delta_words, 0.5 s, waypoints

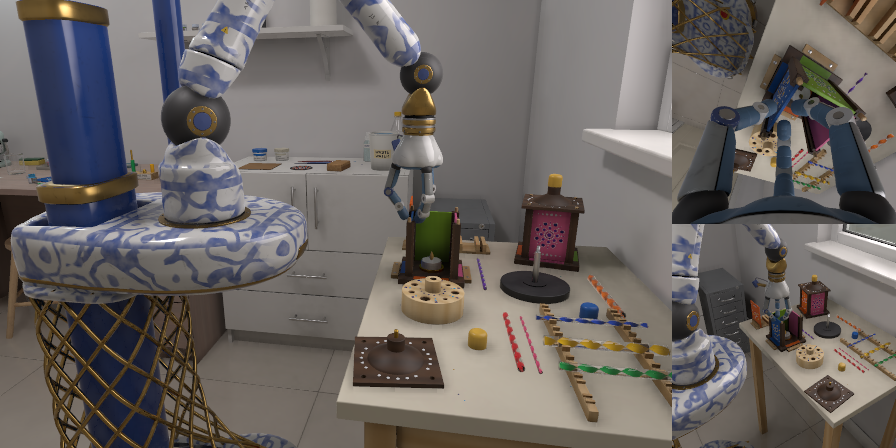R 146 241 877, -1 100 0, 98 1 -22, 20, tips 0 -18 146, 15 9 146, -16 9 146. Base. Camera 363, 0 28 96, 100 2 0

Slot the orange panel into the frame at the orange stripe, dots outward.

R right 10 up 70 away 87 cw 1 tipright 1 open 2t500500500i501501500m500500501 B500500500
